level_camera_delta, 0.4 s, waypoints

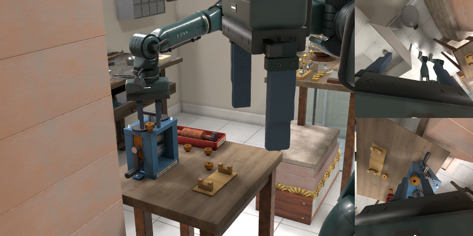R -90 397 1039, 0 100 -1, -100 0 -7, 33. L 74 147 399, 0 100 0, -12 0 99, 110. Base. Camera 561, -2 35 94, 100 4 0

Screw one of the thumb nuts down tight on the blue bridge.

R500500500501399500500 L500500500 B500500500
